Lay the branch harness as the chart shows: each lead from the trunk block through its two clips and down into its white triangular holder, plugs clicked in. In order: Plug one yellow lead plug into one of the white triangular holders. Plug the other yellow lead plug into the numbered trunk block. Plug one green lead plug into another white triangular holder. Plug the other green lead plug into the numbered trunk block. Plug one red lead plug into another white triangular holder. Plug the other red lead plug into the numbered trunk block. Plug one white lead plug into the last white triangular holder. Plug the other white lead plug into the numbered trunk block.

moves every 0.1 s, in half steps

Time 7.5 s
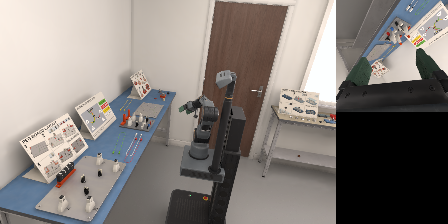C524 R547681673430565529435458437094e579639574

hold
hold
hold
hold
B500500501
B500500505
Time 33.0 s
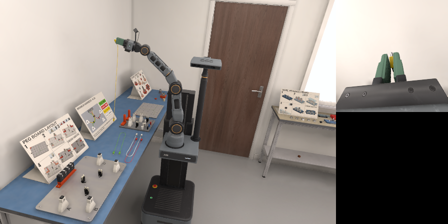C524 R420545643403474499499500600010e525621644

hold
hold
hold
hold
hold
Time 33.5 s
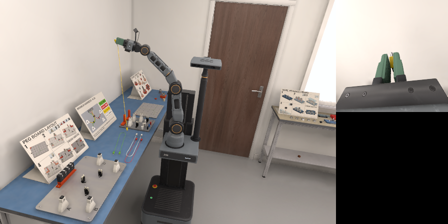C524 R420545644403474499499500600010e525621644

hold
hold
hold
hold
hold
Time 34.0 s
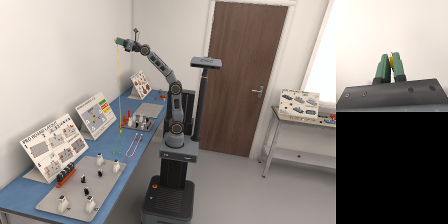C524 R420545644403474499499500600010e525621644

hold
B503500500
B512500500
B527500500
B542500500
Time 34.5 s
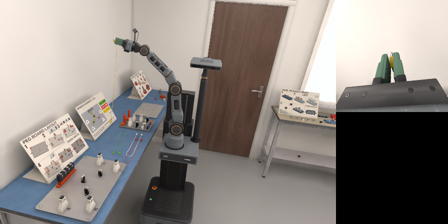C524 R419545637403474499499500600010e524621639

B552500500
B556500501
B556500501
B551500501
B540500500
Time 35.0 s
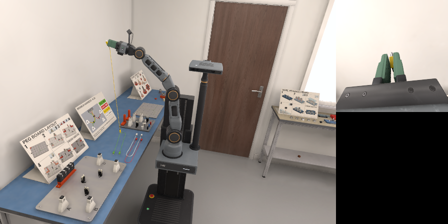C524 R414545607403474499499500600010e519621611

B525500500
B511500499
B510500493
B520500483
B535499472
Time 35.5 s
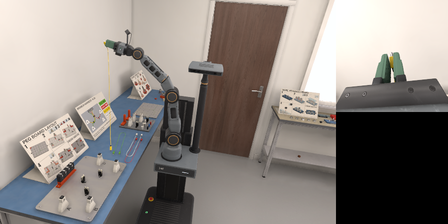C524 R412545602403474502502500600010e517621601

B546498463
R498500500 B555498456
B560497452
B563497450
B563497451
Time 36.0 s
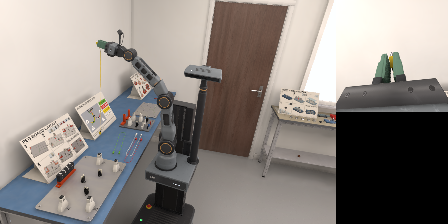C524 R404545593405474518519500598010e508621576

B560497455
B553498459
R500500502 B543499467
B531499477
B518499486
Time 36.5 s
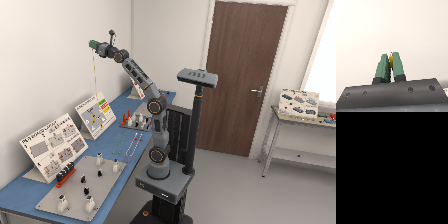C524 R396545586408474530531500595010e496621554

R502500501
hold
hold
hold
hold
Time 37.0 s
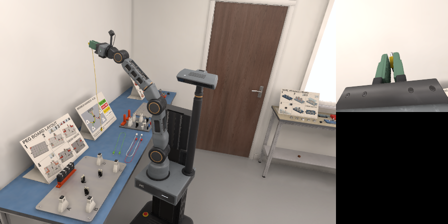C524 R396545585408474530531500595010e495621553

hold
hold
hold
hold
hold
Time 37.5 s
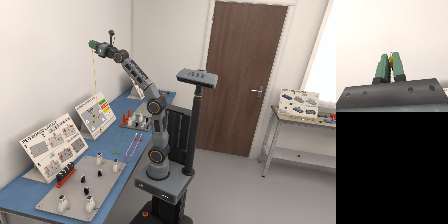C524 R396545586408474530531500595010e495621553

hold
hold
hold
hold
hold
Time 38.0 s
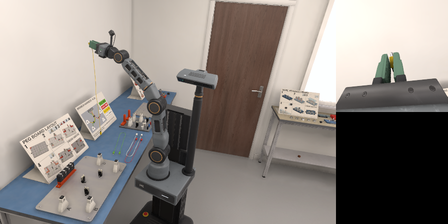C524 R396545586408474530531500595010e495621553

hold
hold
hold
hold
hold
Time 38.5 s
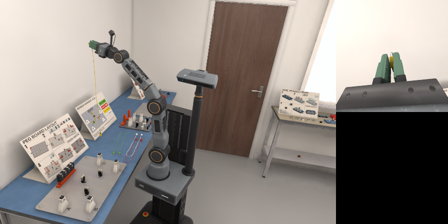C524 R396545586408474530531500595010e495621553

hold
hold
hold
hold
hold
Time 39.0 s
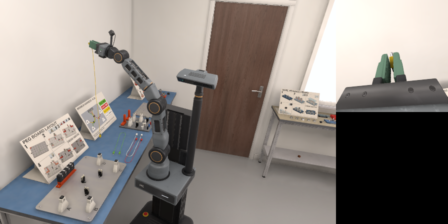C524 R396545586408474530531500595010e495621553

hold
hold
hold
hold
hold
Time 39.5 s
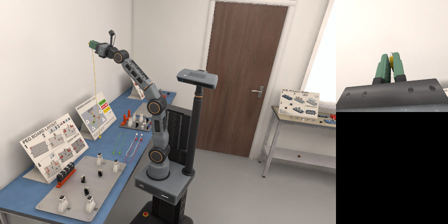C524 R396545586408474530531500595010e495621553

hold
hold
hold
hold
hold
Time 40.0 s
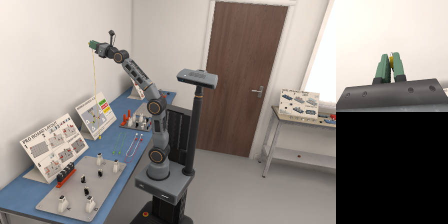C524 R396545586408474530531500595010e495621553

hold
hold
hold
hold
hold
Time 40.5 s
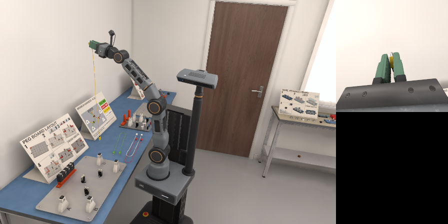C524 R396545586408474530531500595010e495621553

hold
hold
hold
hold
hold
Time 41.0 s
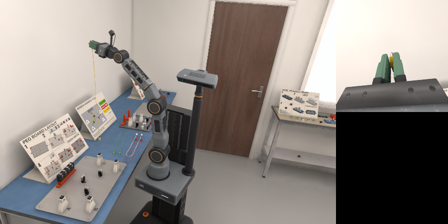C524 R396545586408474530531500595010e495621553

hold
hold
hold
hold
hold
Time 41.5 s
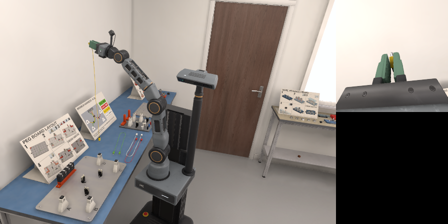C524 R396545586408474530531500595010e495621553

hold
hold
hold
hold
hold
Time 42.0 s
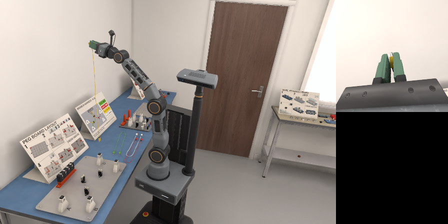C524 R396545586408474530531500595010e495621553

hold
hold
hold
hold
hold
